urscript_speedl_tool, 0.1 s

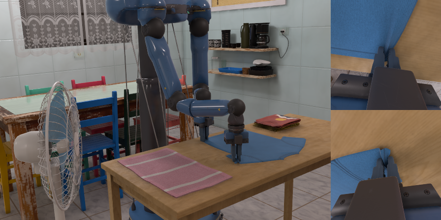R 281 553 1449, 0 100 0, -100 0 -4, 11. L 175 553 1743, 0 100 0, -82 0 -57, 11. Base. Camera 1348, -1 22 98, 100 4 0

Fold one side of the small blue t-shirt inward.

speedl(in_tool([-0.003, -0.008, 0.000, 0.00, 0.00, 0.00]), a=5) # right
rq_move(236) # right
speedl(in_tool([0.002, -0.012, 0.000, 0.00, 0.00, 0.00]), a=5) # left
rq_move(238) # left
set_base([0.000, 0.000, 0.00])
